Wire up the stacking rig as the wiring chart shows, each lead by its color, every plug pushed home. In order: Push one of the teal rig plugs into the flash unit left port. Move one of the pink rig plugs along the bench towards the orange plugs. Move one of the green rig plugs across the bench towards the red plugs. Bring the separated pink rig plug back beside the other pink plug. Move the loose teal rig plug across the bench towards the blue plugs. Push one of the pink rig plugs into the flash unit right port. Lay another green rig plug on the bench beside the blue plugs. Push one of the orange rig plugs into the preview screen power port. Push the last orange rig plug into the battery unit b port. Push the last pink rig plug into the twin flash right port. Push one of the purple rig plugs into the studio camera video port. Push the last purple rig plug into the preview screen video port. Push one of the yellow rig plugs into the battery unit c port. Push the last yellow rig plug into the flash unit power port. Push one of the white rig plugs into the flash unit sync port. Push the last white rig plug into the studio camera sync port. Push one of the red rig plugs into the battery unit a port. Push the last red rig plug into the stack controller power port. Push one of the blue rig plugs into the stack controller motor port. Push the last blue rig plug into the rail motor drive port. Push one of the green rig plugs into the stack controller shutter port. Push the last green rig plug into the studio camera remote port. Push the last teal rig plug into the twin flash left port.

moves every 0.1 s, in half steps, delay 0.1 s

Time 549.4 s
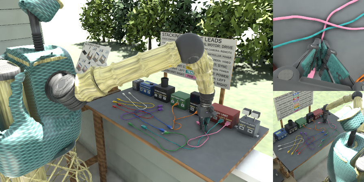C522 R599679537500600500401500488004e550543460

hold
hold
R497498503
hold
R499498502
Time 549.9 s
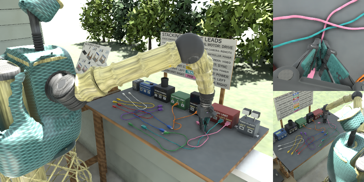C522 R599679537500600500401500488004e550543460

hold
hold
R499498502500500500517
hold
hold
hold
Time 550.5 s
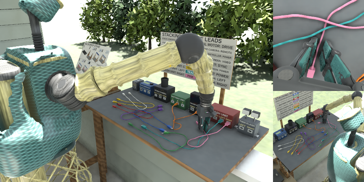C522 R599679538500600500401500488021e550543460

R500486500
R500462500e492486482
R497442503500500500519e489478480
R496432510e486472485
R494448532
